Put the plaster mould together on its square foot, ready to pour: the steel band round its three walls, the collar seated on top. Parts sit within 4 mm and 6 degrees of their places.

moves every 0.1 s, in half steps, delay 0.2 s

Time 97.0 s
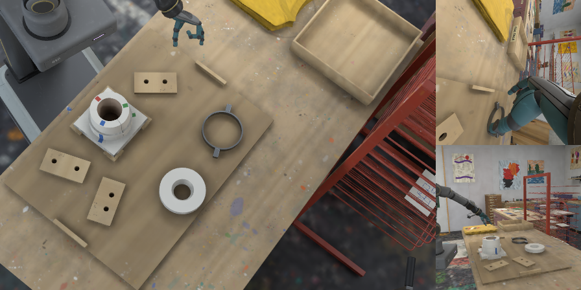C569 R528920481504581442599506515045t512499604i513577605m505536563e430847511

R587552406482528495500t500507500i500495500m500500499
R590554401482528495500t501518498i501485498m500500498
R592556402482528495500t500501500i500498500m500501500
R590556401480528497500m500500501
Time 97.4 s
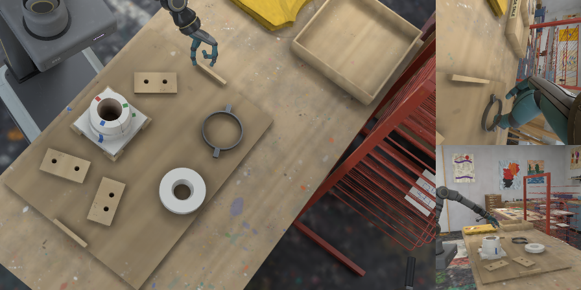C569 R542928467496576435600504499024t512514604i513564605m505536562e447853514

R585558409480526497500t500496501m500500501
R573556420483524497500
R555548439489518497500
R537538457492512497500
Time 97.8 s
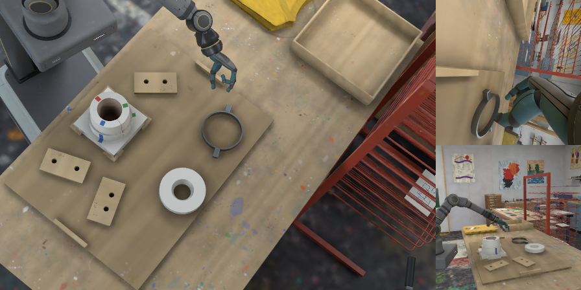C569 R556937452486569429598502483021t512516605i513562605m505537562e467868513

R520526475
hold
R503506494
hold
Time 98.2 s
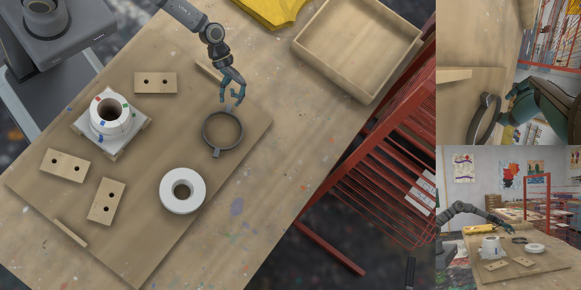C569 R562943445482566427597500476020t513516605i513562605m505537562e476881510

hold
hold
R499504499
R499512499
R499524499
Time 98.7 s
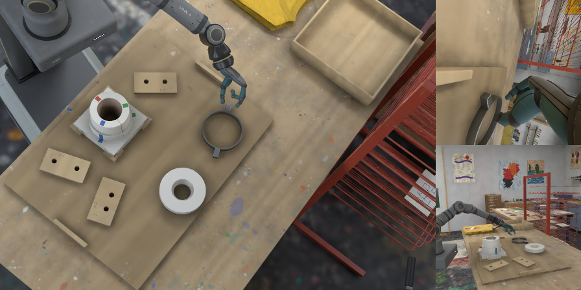C569 R562944445482566427597500476020t513516605i513562605m505537562e477882510

R500534500500502500500
R500540500
R500538500
R499532499
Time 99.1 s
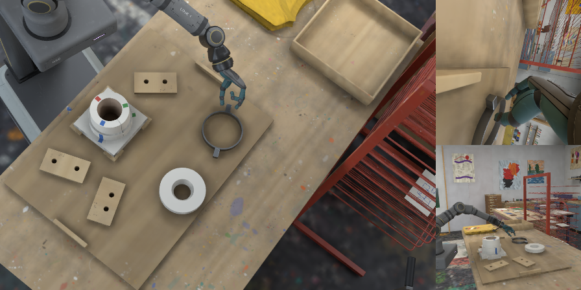C569 R562948445481566427597500475020t513516605i513562605m505537562e478884510

R499522499
hold
hold
hold
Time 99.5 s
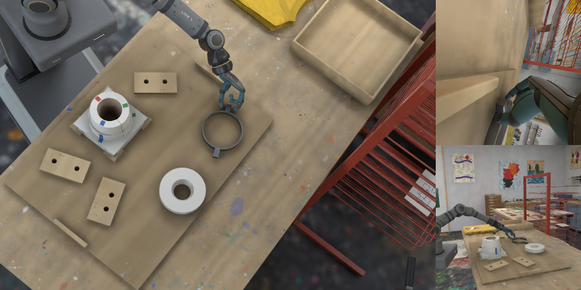C569 R562953445481566427597500475020t513516605i513562605m505537562e479887511

hold
Rt500507500i500496500
hold
Rt500507500i500496500
Rt500506500i500496500
Rt500505500i500496500
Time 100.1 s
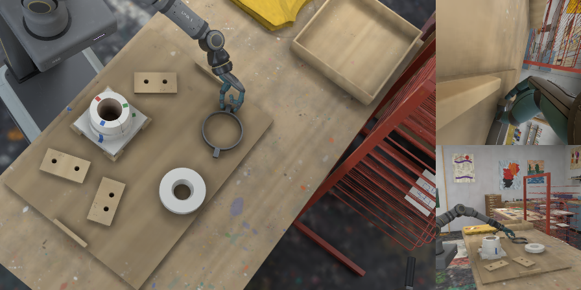C569 R562953445481566427597500475015t513521605i513559605m505537562e479887511

Rt500505500i500496500
Rt500500499i500496500
Ri500496500
Ri500496500
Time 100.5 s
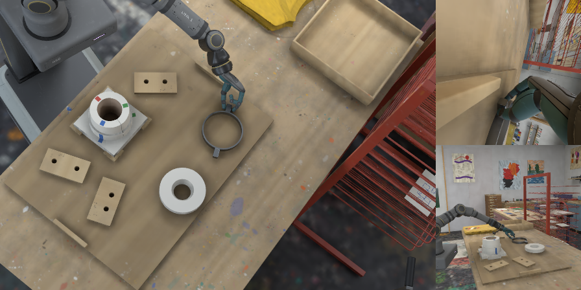C569 R562953445481566427597500475007t513526605i513555605m505537562e479887511

Rt500505499i500495499
Rt502519494i503484493m500500498
Rt503530487i505474486m500500497
R499496499t504532484i506471483
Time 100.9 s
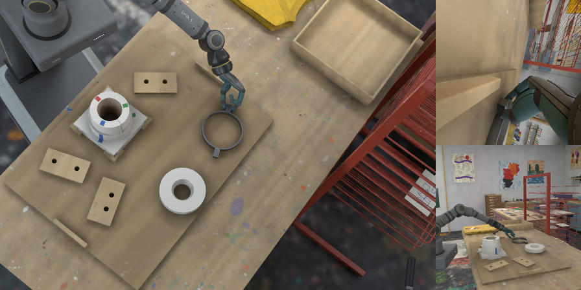C569 R563953445481566427597500475005t513526604i513552605m505537562e479887511

R499490499m500500497
R497478497500498500500m500500497
R496462496
R496446493m500500497
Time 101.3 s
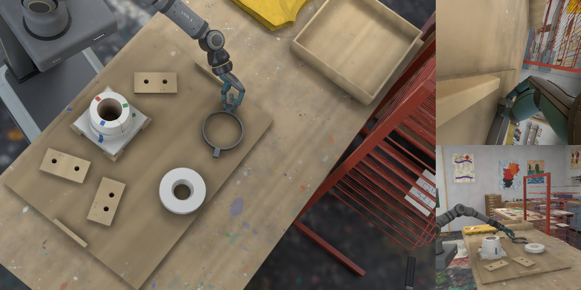C569 R562953444481566427597500475002t513529604i514550604m505537559e479887511

R496430490
R495418483
R492410477m500500498
R492406471499500501500
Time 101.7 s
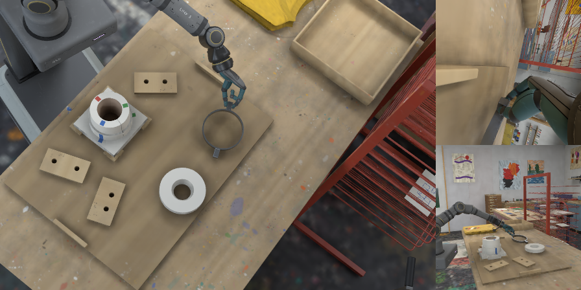C569 R562944443482566427597500476002t513529604i514551604m505537556e477883510

R490406466
R490406463m500501498
R487408460
R487408460
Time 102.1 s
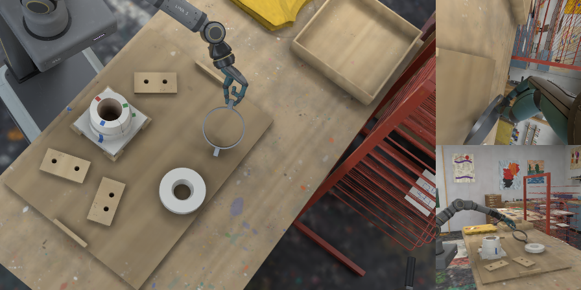C569 R561930439481565427597500476002t513529604i514550604m505537554e474877506

R488408461
R490412466
R492418474
R493430484
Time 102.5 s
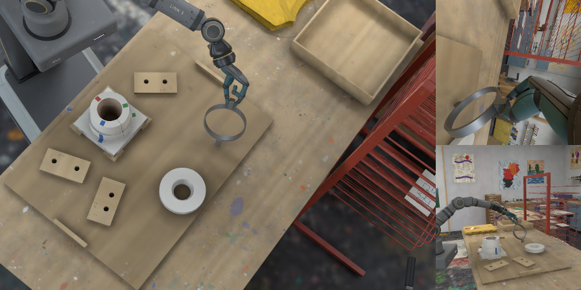C569 R559917433481565427597501476003t514529604i514550604m505538553e470873501

R495446491
R496464496
R497480497
hold
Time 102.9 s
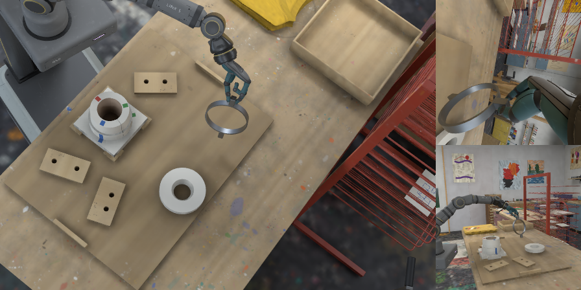C569 R559905430481565427597500476003t514529604i514550604m505538553e469872498

hold
hold
hold
hold
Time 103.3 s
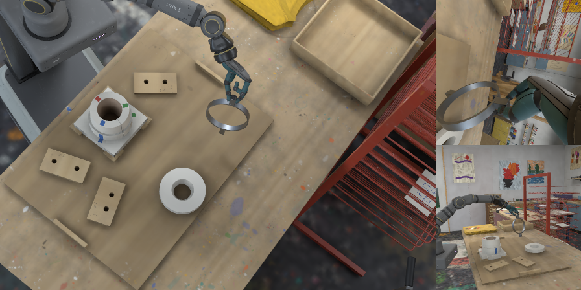C569 R559904430481565427597500476003t514529604i514550604m505538553e468872498

R487490498500502500500
R472482496500504500500
R442466491500508500500
R415454489500510500500
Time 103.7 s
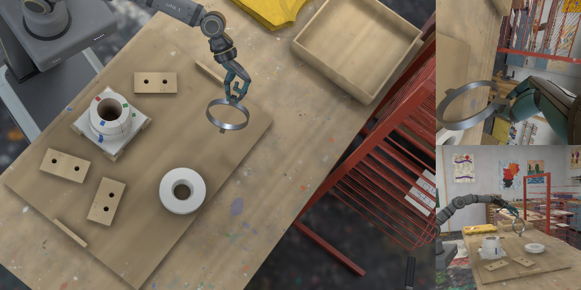C569 R558903430481565427597500475003t514529604i514550604m505538553e468871498

R391444487500514500500
R374438487500516500500
R366436484500518500500
R360436483500518500500
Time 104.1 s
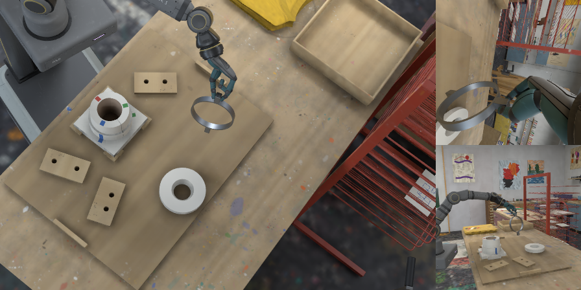C569 R545896428477565428595500470003t514529604i514550604m505538553e460863501

R359440482501518499500
R356444482500518500500
R356448482500518500500
R355454480501520501500
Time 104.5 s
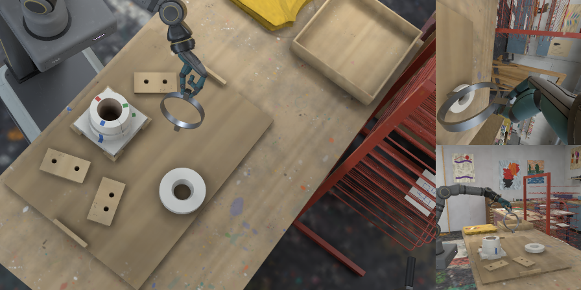C569 R525888426472565430593500462003t514529604i514550604m505538553e445852504

R353460482501520501500
R352470480501520501500
R352482480500520500500
R352500480500520500500
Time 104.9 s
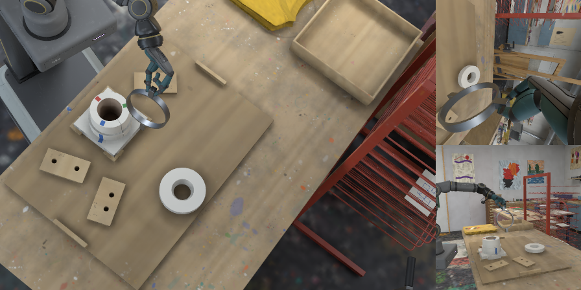C569 R499880423464566434588500452003t514529604i514550604m505538553e428847507

R363528483500518500500
R379556485500516500500
R413574489501512501500t502531484i505472485
R444582493501508501500
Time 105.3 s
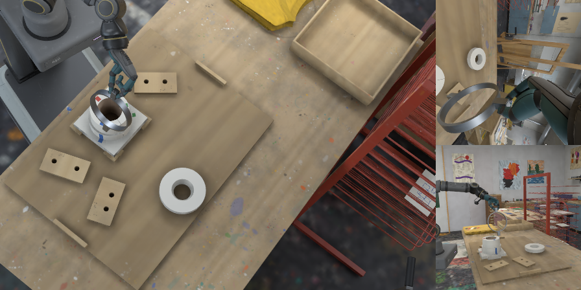C569 R478879420458566437583499444003t514529604i514550604m505538553e413847510

R472570496
R487552498
R496530498
hold
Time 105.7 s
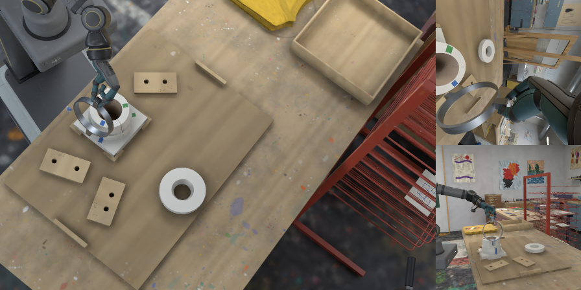C569 R466893419455566440580500440003t513529604i514551605m505538553e407847512

hold
hold
hold
R504498507
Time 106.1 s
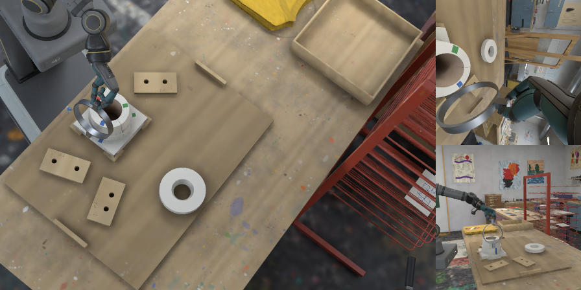C569 R466896419455566440580500440003t513529604i514551605m505538553e408847512

R511500514499502501500
R514500520
R516502523
R526508533
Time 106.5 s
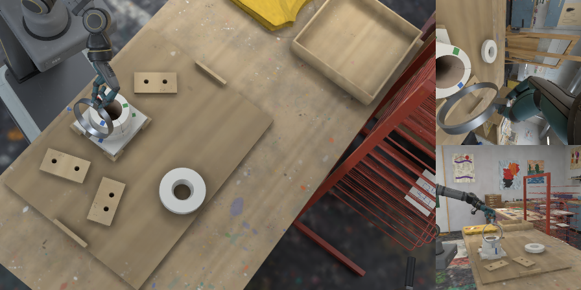C569 R467896420454566440579500439003t513529604i514551605m505538553e408847512

R538518549
R549530561
R552540567
R548550562
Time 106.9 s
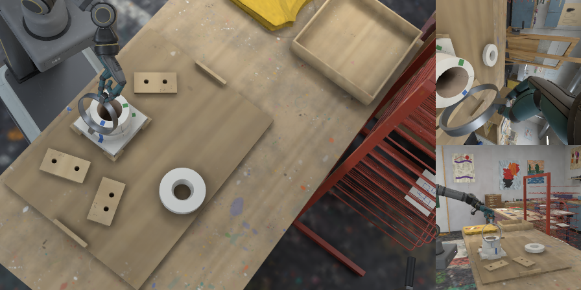C569 R470897425454565440579500439003t513529604i514551605m505538553e408847513

R542556556
R537560548
R533560541
R527560535t505531483
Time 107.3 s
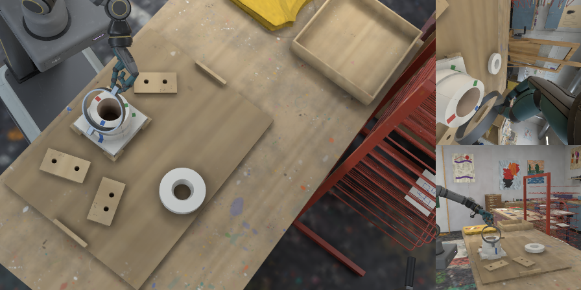C569 R479906436453565440579500439003t512529604i514551605m505538553e412847512

R522556529
R516552523
R514548517
R511542512
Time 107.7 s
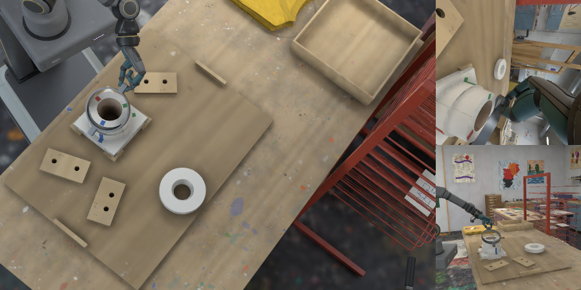C569 R483915441453565440579500439002t512530603i514551605m505538553e418846511

R508540509
R505538506
R504540504
R503540503
